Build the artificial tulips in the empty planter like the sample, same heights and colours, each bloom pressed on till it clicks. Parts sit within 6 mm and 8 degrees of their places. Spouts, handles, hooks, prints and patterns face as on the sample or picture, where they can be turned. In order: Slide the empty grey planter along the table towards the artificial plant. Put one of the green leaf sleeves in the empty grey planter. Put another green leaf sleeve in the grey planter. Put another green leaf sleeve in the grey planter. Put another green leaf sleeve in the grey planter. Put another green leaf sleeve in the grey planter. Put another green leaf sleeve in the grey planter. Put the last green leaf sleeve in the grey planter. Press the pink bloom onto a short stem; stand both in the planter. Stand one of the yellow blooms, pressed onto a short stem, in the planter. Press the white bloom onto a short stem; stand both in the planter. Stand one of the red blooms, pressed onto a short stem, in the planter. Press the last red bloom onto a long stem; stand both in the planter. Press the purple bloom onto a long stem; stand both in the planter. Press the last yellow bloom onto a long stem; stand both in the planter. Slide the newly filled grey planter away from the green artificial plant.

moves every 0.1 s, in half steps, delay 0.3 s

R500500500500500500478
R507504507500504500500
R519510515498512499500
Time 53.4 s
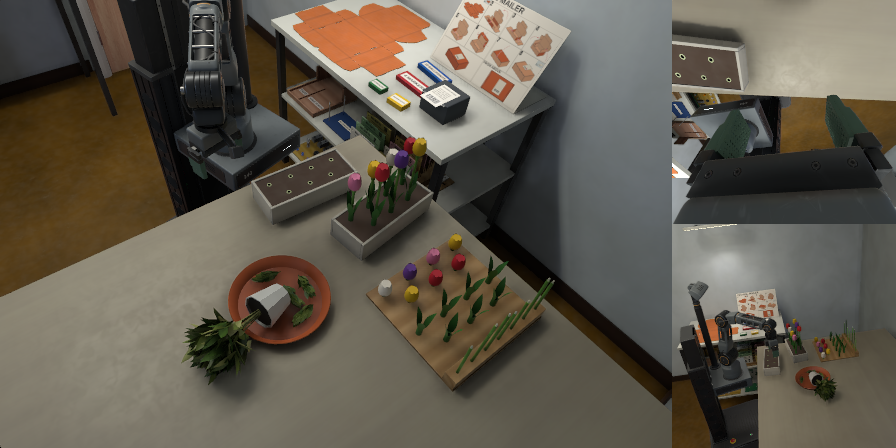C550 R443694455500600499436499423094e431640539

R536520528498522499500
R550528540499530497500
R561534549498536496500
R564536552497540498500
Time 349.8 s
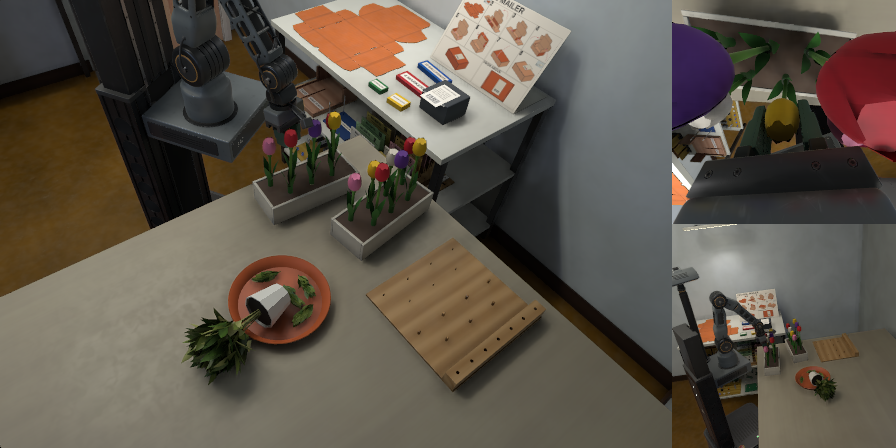C550 R480716501511599492436501423034e427603536

hold
R500484500
R500466500
R500448500
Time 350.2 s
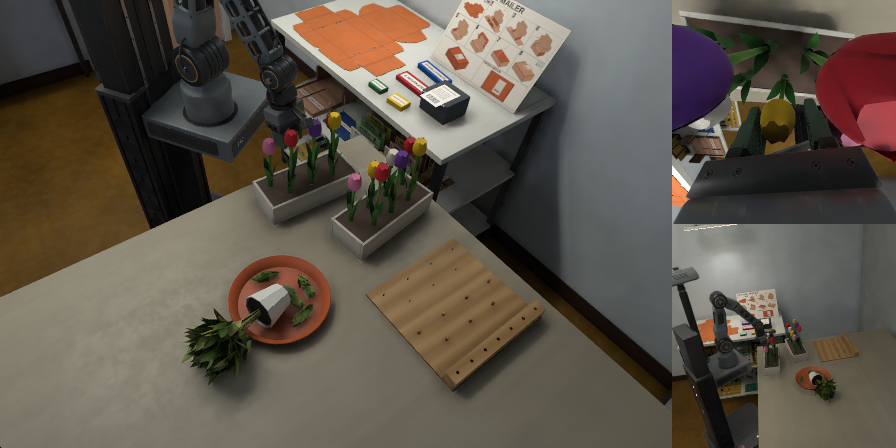C550 R480716501510599491436500423047e427603536

R502440499500502500500
R510428497500508500500
R517420493500512500500
R537422485500516500500
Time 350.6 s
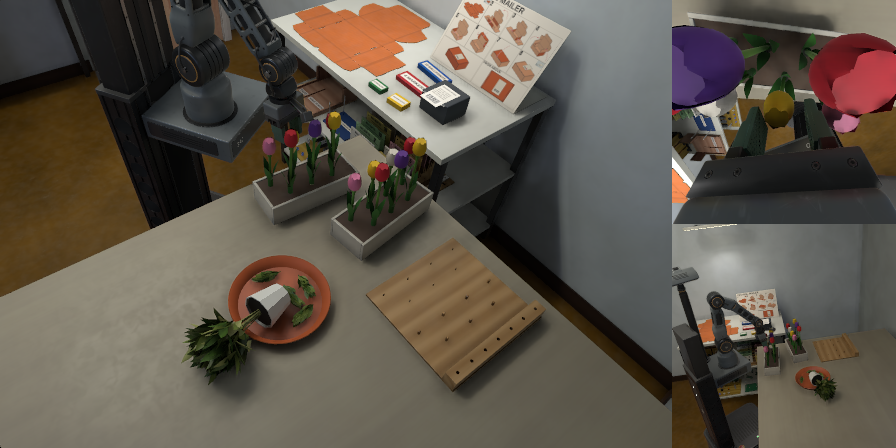C550 R480711501510599491436500423047e422603539

R556434479502518499500
R570458475502518499500
R570480475500516500500
R551504482498510501500
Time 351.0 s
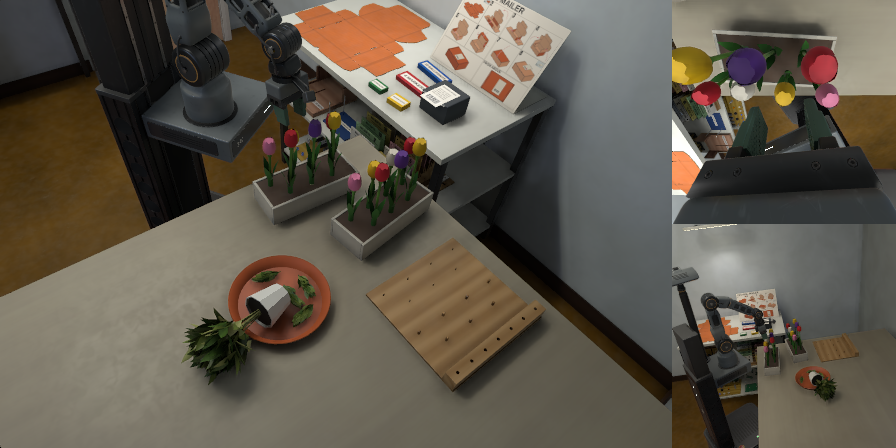C550 R484693500510599490430500429047e416603543

R528518489500508500500
R511516495
hold
hold
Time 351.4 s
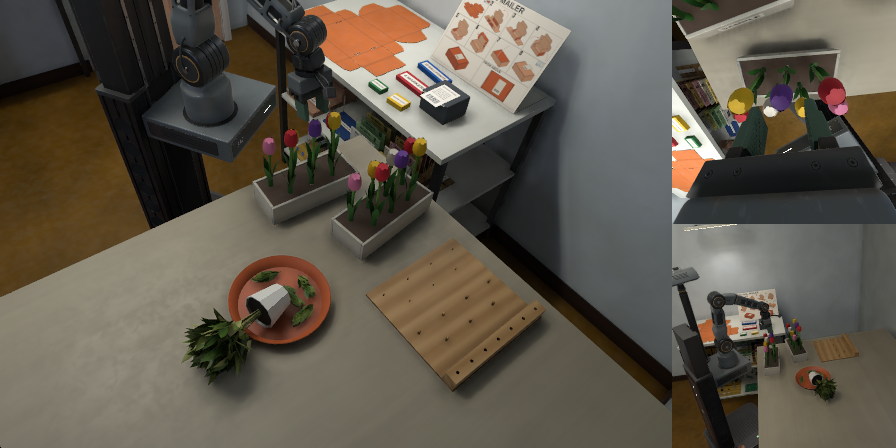C550 R497688495508599489422500437047e425603538

hold
hold
hold
hold
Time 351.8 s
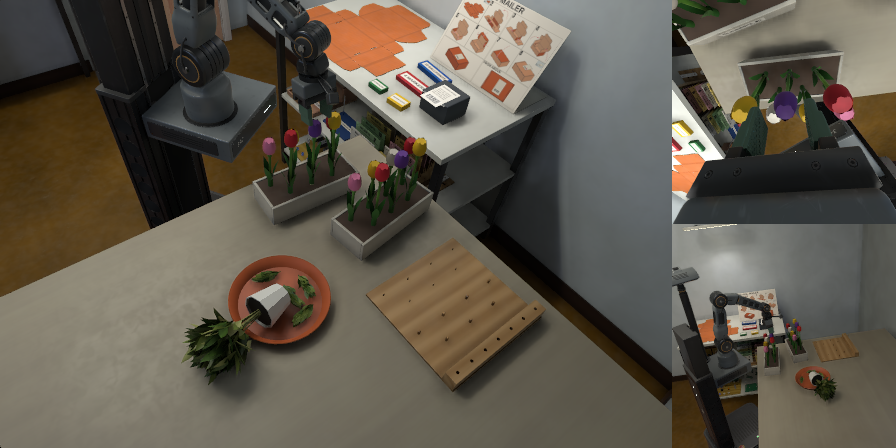C550 R498690494508599489421500439047e428603536

R498514501
R498530501
R498544501
R498550501
R498544501
R498532501
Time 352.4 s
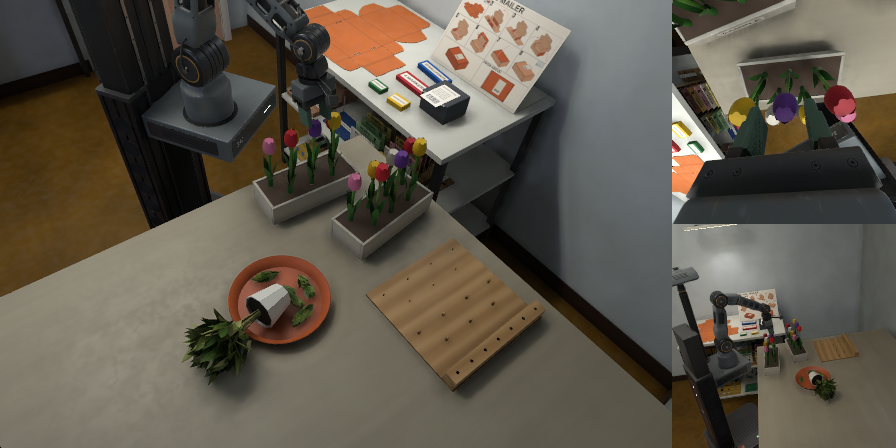C550 R498693494509599489421500439047e429604536

R500516500
hold
hold
R500500500500500500484
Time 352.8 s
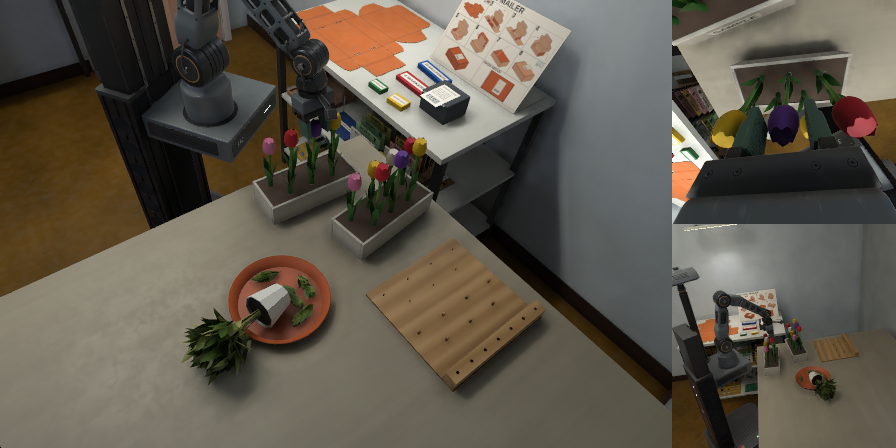C550 R498702494509599489421500438047e433604534

hold
hold
hold
hold
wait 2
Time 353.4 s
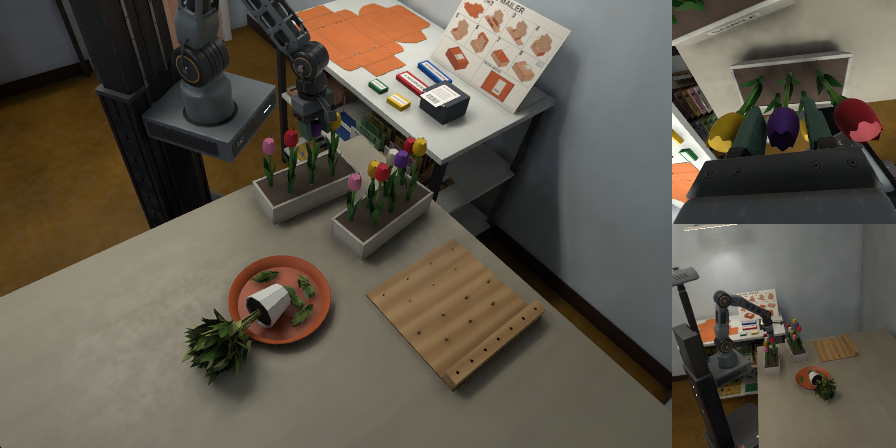C550 R498703494509599489421500439042e433604533

R496500499
R493500496500500500497
R490500495500500500497
R492500494
R494500495499500502500
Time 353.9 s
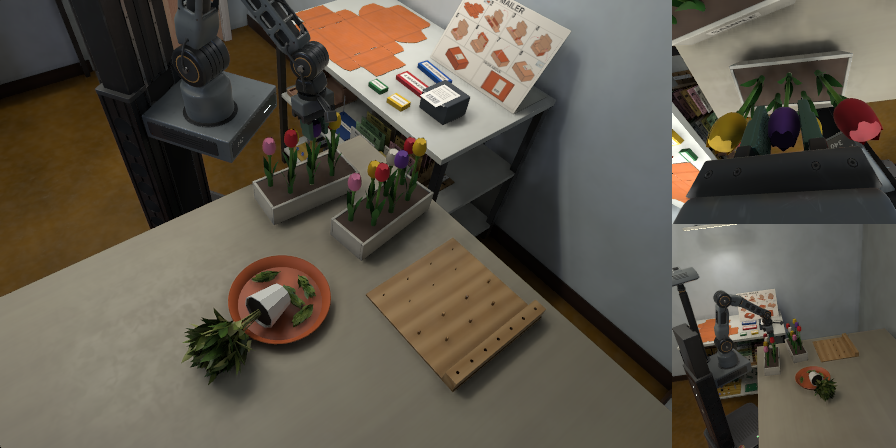C550 R498703494509599489421500438034e433604533

R498500499499500502513
hold
hold
hold
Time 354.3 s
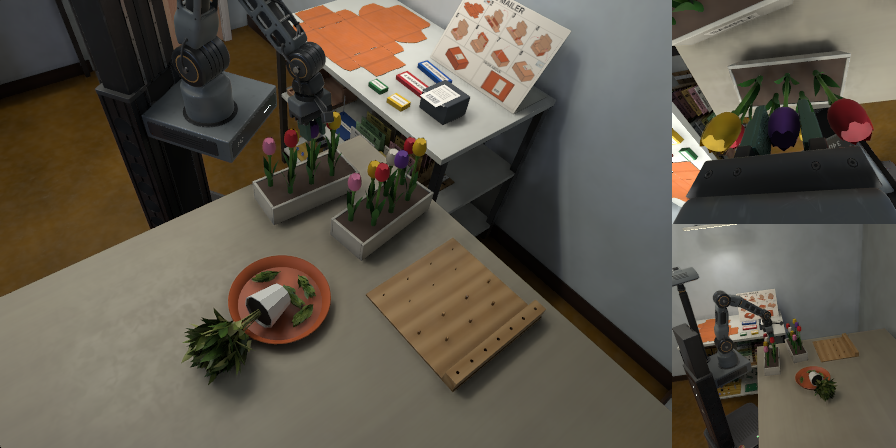C550 R496703493510599490421501439034e432604533

hold
hold
hold
hold
R499482498
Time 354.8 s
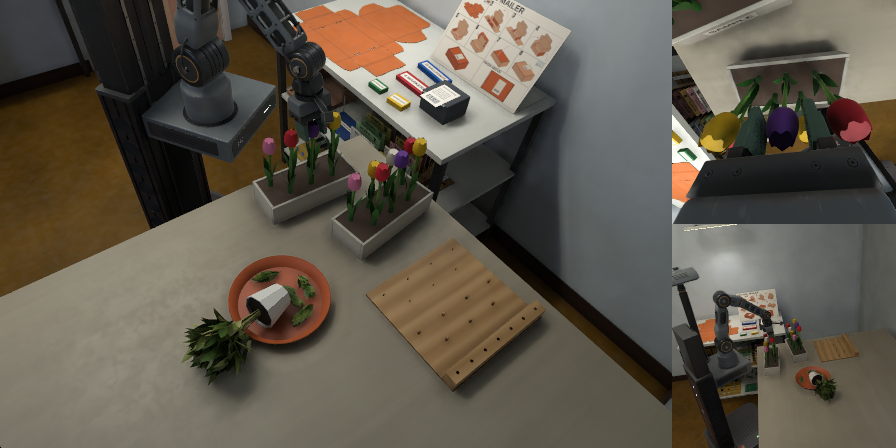C550 R496703493509599489421500438047e432604534

R499464498
R500450500
R499448502
R488460510497500497500
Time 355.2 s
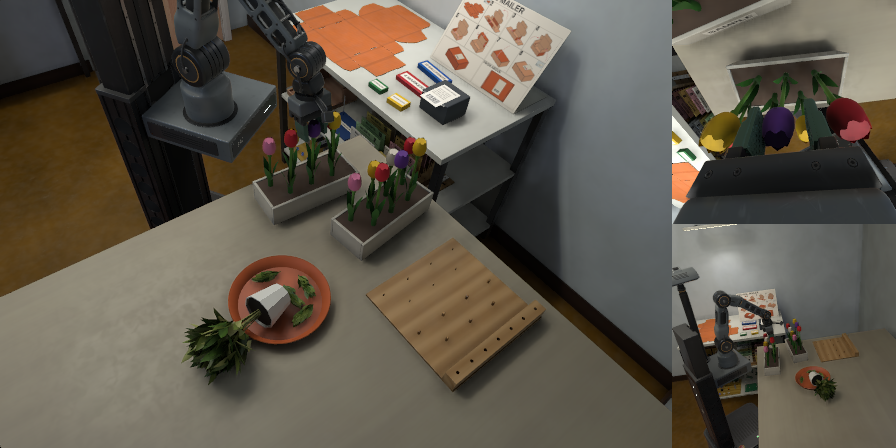C550 R496702493508599489421500438047e432604534

R473476523492500494500
R456496542487500491500
R448512557484500490500
R462530560486500490500
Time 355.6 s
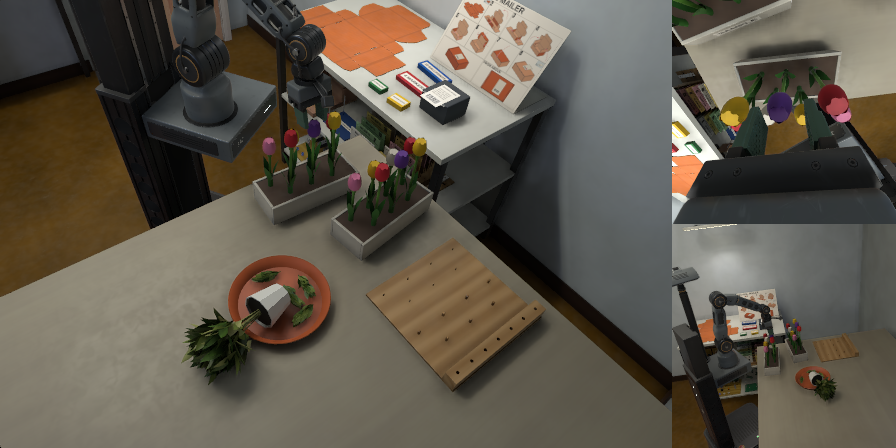C550 R495692494509599488421500439047e425603537

R486540550486500490500
R524546532486500490500
R551542516486500490500
R556532504491500490500
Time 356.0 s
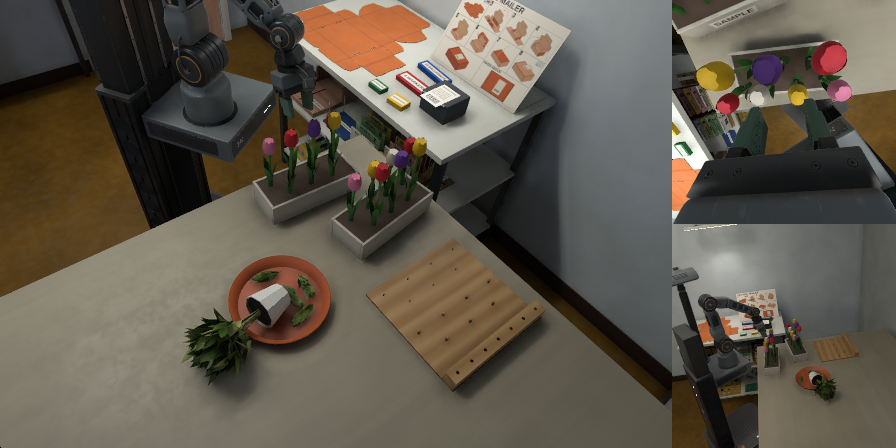C550 R487692503515597479421500439047e411603545

R545520497494500494500
R524510497496500495500
hold
hold
